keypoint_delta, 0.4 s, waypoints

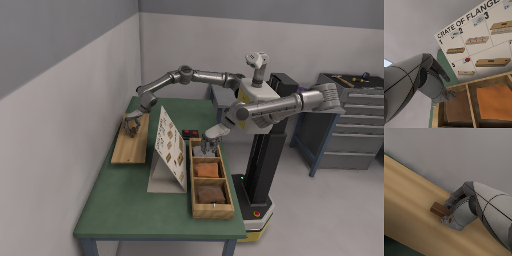R -312 803 1270, 2 99 -14, -99 0 -14, 16, tips 16 34 134, 25 66 135, 6 66 135, -11 66 132. L 124 643 895, 0 100 0, 94 0 35, 14, tips 15 -29 134, 16 -72 135, 7 -47 80, -11 -43 71. Base. Camera 866, 4 51 86, 100 -7 0

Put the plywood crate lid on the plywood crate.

R506345500486500498516500502t502535484i498480492m500489496r500494498 L500500500t500501499i500500500m500500500r500500500
